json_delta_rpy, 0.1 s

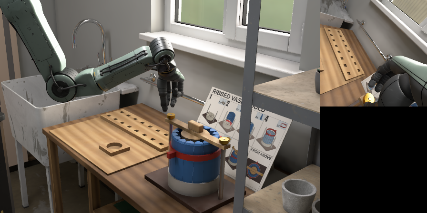R 465 -329 283, 0 1 -100, 96 29 0, 34, tips 20 31 148, 31 84 150, 8 84 149, -13 48 79. Camera -701 -1155 814, 75 56 -35, 59 -80 0

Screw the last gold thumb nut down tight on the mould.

{"arm": {"position": {"x": 2.9, "y": -2.1, "z": -6.3}, "rotation": {"roll": 0.1, "pitch": -0.1, "yaw": 1.8}, "grip": 0.37}}
